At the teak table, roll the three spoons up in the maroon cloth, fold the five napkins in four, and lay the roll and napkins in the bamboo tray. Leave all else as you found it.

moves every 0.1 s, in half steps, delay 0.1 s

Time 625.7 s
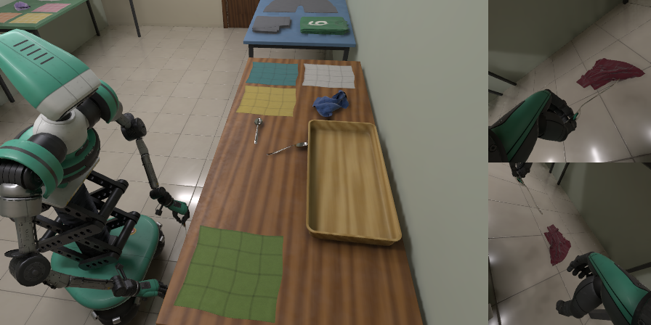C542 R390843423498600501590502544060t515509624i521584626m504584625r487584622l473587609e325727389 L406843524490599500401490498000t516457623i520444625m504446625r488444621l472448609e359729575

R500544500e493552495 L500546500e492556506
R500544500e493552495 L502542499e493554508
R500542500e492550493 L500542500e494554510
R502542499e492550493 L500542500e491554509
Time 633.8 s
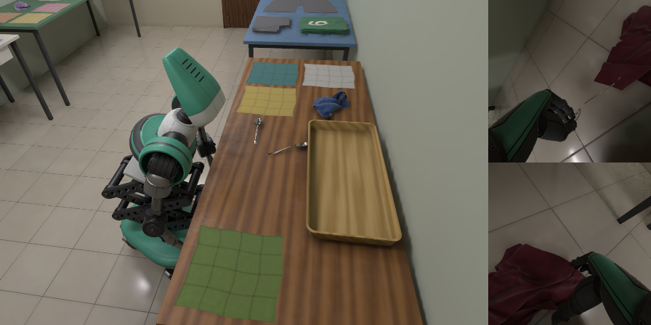C542 R456894457503590544520542412096t515491624i521602626m504603626r487604622l473600605e398773468 L477884546467590528408463515000t516458623i522444625m504446625r488443621l472448609e439776596

R484520495509528500500t500499500i500502500m500502500r500501500l499504498e513502495 L495510482505502502500
R484518495509526500500e512504498 L495510482504502503500
R487516496507524501500t500499500i500501500r500502500l499504498e512504501 L497508486504502503500
R487514498506522499500i500501500e512504505 L498508488503502501500
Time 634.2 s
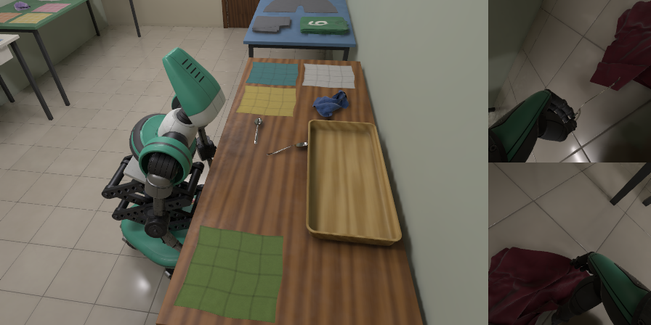C542 R452898457512587548503548412096t515490624i521603625m504605626r487605622l472602603e400774467 L476886542466589531409460515000t516458623i522444625m504446625r488443621l472448609e441777590

R487514498506520499500t500499500m500501500e511504503 L496508488503502501500e515498481
R489510497504516500500t500499500 L499506489503502501500
R492510497504514500500i500502500m500501500r500501500l500501499 L498504492503502501500
L499502494
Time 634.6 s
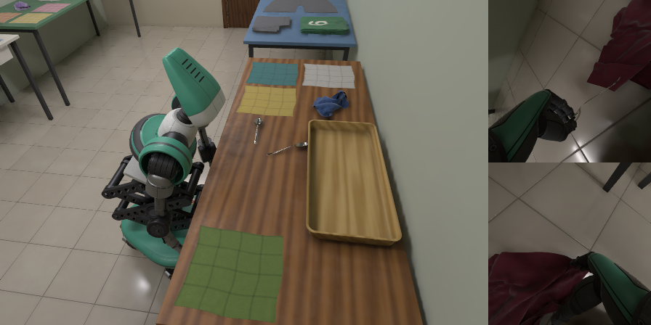C542 R451901456519585549492551415096t515489623i521603625m504605626r487606622l472604603e402774468 L475888540466588534410459515000t516458623i522444625m504446625r488443621l472448609e443776585

R497504499502506499500t500499500
hold
Ri500501500 L500500500
hold
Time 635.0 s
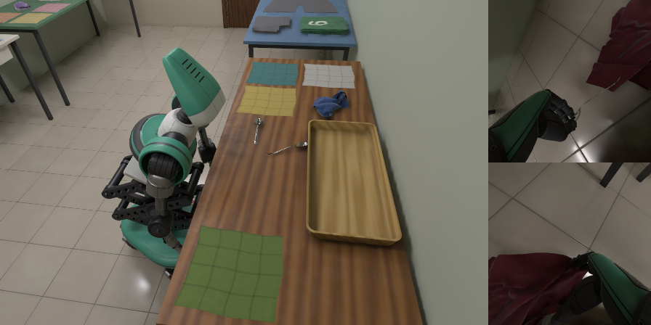C542 R450902456522584549489552416096t515488623i521605624m504606626r487607622l473601604e403774468 L475888540466588534410459515000t516458623i522444625m504446625r488443621l472448609e444776584

hold
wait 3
R500498500 L500498500
R500496500
hold
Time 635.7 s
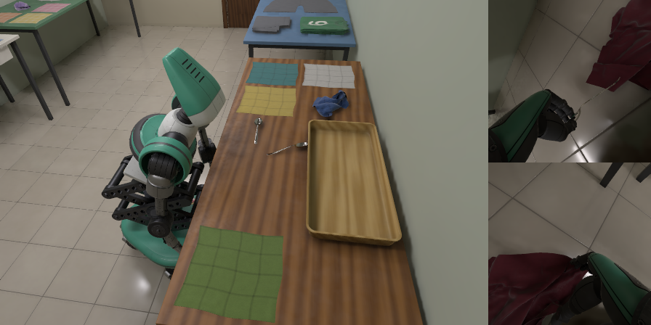C542 R450901456521584549489552416096t515488623i521606624m504606626r487607622l473601604e403774468 L475888540466588534410459515000t516458623i522444625m504446625r488443621l472448609e444776584

hold
R500500500
hold
L500498500e508498503
Le521496505
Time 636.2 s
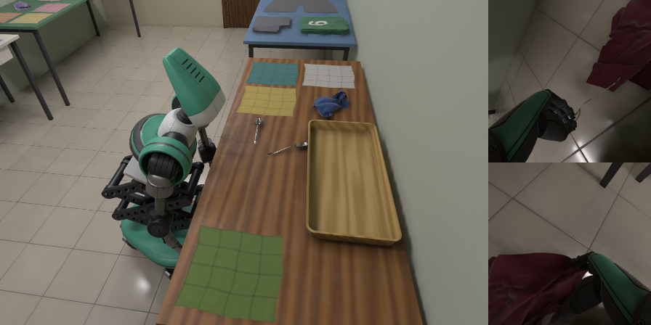C542 R450901456521584549489552416096t515488623i521606624m504606626r487607622l473601604e403774468 L475888540466588534410459515000t516458623i522444625m504446625r488443621l472448609e444776584

Le531496507
Le535496507
Le536494504
L502498499e537492501
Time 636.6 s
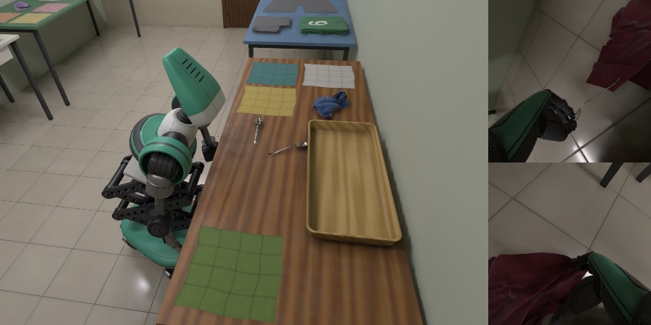C542 R450901456521584549489552416096t515488623i521606624m504606626r487607622l473601604e403774468 L475888540466588534410459515000t516458623i522444625m504446625r488443621l472448609e449775585

R500500500 L503500501e529494499
R500504500 L501504502t499479491i498515494e516498496
R500510500 L500510500498502501500t499481492i498514495
R500516500 L504516498498504501500
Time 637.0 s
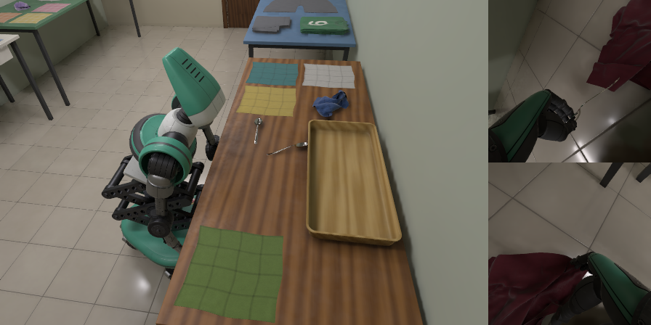C542 R450902456521584549489552416096t515488623i521606624m504606626r487607622l473601604e403774468 L475889540466588534410459515000t517457623i521444625m504446625r488444621l472448609e454774585

R500522500 L504520500497504499500i500515494
R500524500 L505524502497504499500t499480491i500516493
R501524502 L505524502496504500500t499477488i500518492m500504498
R500522500 L504524500496506500500t499480490i500516493m500503499
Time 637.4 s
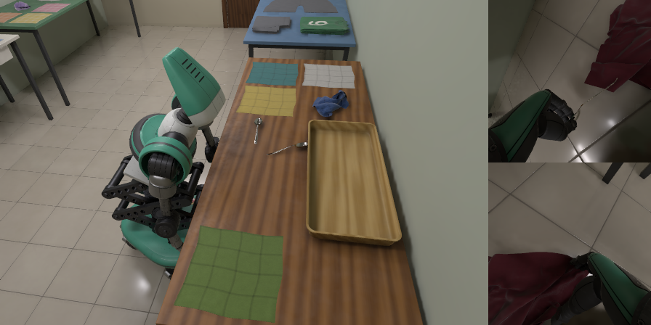C542 R450906456522584550489553416096t515488623i521606624m504606626r487607622l473601604e410776468 L476893540467588534411459518000t517457623i520444626m504446625r488444621l472448609e454774581

R502518499 L504518500t499476488i499517492m500504498
R499512498 L502514499497504499500t499473486i498519491m500505498r501505498
R500506500 Lt499475487i499517492m500504498
Rm501504499 Lt499482491i502514494m500502499r500503498
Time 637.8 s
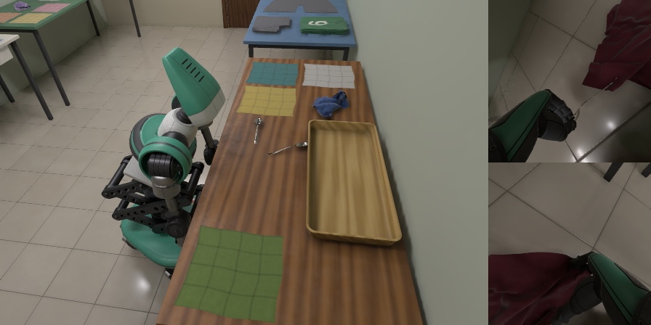C542 R450909455521585549488552415096t515488623i521606624m504602626r487604623l473601604e422776468 L477897540468589533411460522000t516457623i518445625m503446625r488445621l472448609e453773575

Rm500506499r500504499 Lr500503499
Rm500508499r500506498 Lt497481491
R502500508504500498500m500509499r500508498 Lr500503499
Rm500510499
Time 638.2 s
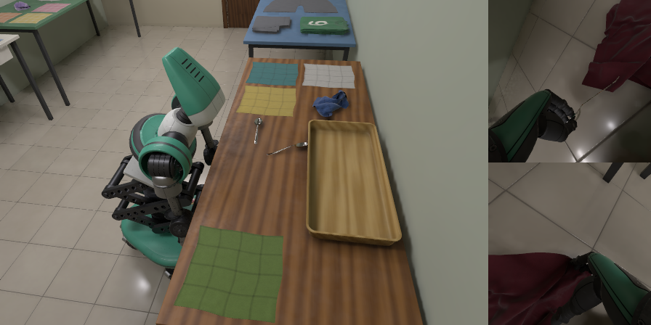C542 R450910455520585548488551415096t515488623i521606624m504601626r488602623l473601604e426776468 L477897540468589533411460522000t517458623i522445625m503447625r488444621l472448609e453773575

R502500512m500511499r500509497
R505500518505498497500m500512499r500510497
R508498525507498496500m500513498r500511497
R513498534509498495500m500513499r500511497
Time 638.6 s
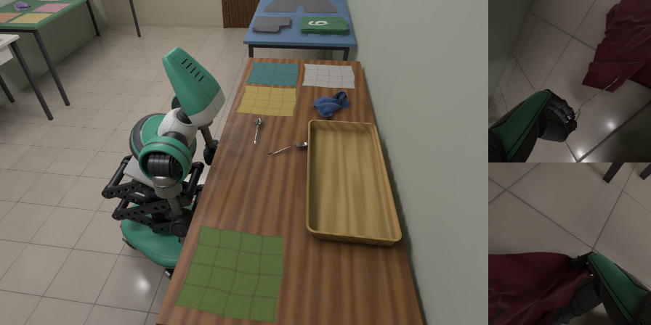C542 R450910455520586548488551415096t515488623i521606624m504603625r488604622l473601604e426776469 L477897540468589533411460522000t517458623i522445625m503447625r488444621l472448609e453773575

R517498545510500493500m501513499
R522498554511496492500
R523500565511486492500
R525500573513476491500m502502503r501498502 L502502499
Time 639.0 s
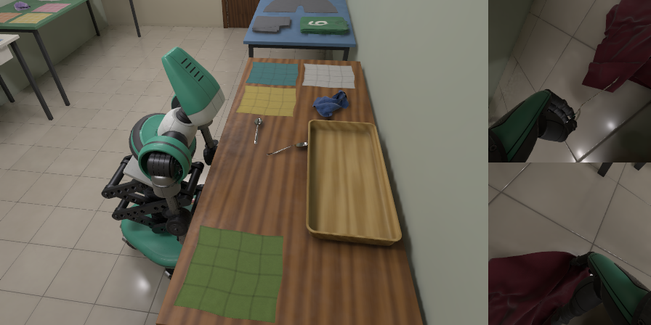C542 R453909458525585547479552417096t515488623i521606624m503616620r487618617l473602604e422776470 L477897540468589533411460522000t517458623i522445625m503447625r488444621l472448609e453773574

R495504496500498500500m503497506r501493503 L500500500
R488506481m504487512r500493503 L500500500
Rm501484511r500494502
Rm500490506r500496501
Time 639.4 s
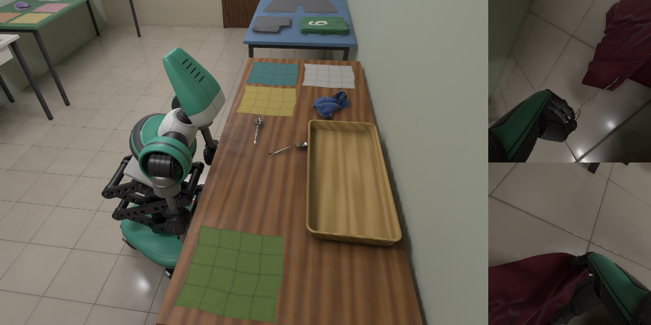C542 R453909457526587543471549418096t515488623i521606624m505613624r488610621l473602604e421777472 L476897540468589533411460522000t517458623i522445625m503447625r488444621l472448609e453773575

Rm501491505r500498500
Rm501491504
Rm502492503
Rm501494501
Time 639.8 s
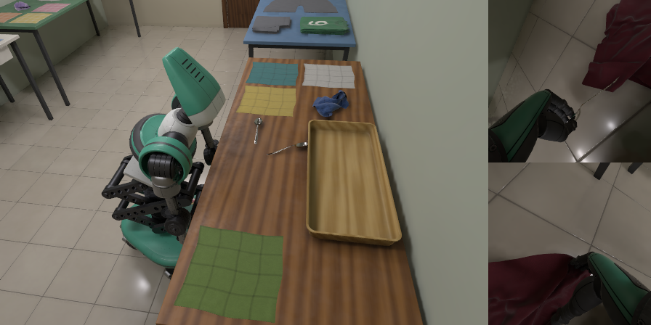C542 R452909457523587544478549416096t515488623i521606624m504605628r488607621l473602604e421776471 L477897540468589533411460522000t517458623i522445625m503447625r488444621l472448609e453773575

Rm501497500
Rm500499499
Rm500501499 Lt496481491m501502499r501504498
Rm499502498
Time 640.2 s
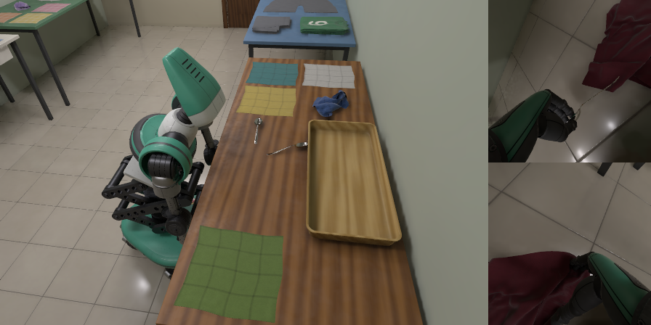C542 R453909458524585547479552417096t515488623i521606624m505601628r488607621l473602604e421776471 L477897540468589533411460522000t517458623i522445625m503447625r488444621l472448609e453773575

Rm499503498
Rm499504498
R496498497502496499500 Lr500503499
R495496496503490496500
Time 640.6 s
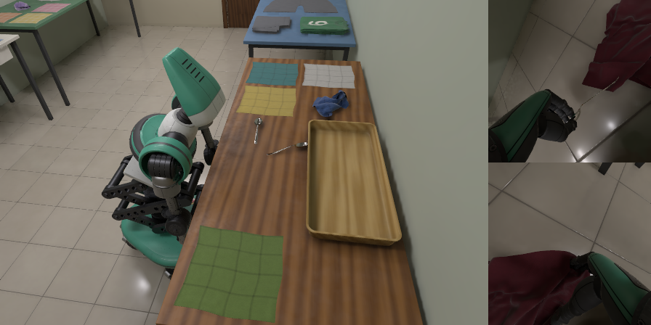C542 R453909459525584547479552417096t515488623i521606624m504604626r488607621l473602603e421776471 L477897540468589533411460522000t517458623i522445625m504447625r488444621l472448609e453773575

R494494497503486494500m500502500
R495492498504482491500m500501500
R495494498505484493500
R501496502504490495500
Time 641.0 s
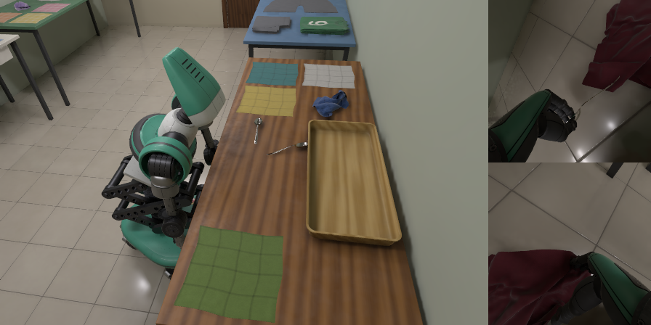C542 R452908458523582552490555417096t515488623i521606624m504606625r488607621l473602603e418776469 L477897540468589533411460522000t517458623i522445625m504446625r488444621l472448609e453773575

R503500510502494499500
R507502517502496499500
R507502519502496499500
R510500519
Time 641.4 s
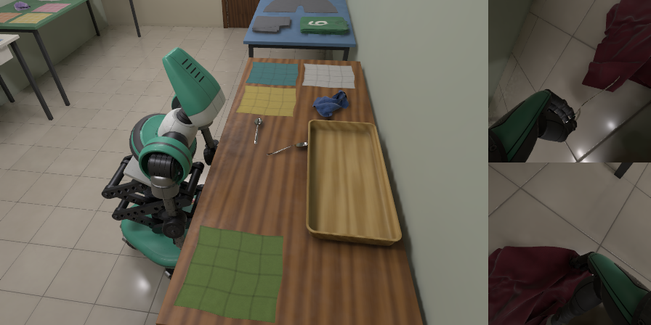C542 R453908460522581555495557418096t515488623i521606624m504606625r488607621l473602603e418776468 L477897540468589533411460522000t517458623i522445625m504446625r488444621l472448609e453773575

R510500519502498499500
R510500519
R511500521502498499500
R510498524504498498500
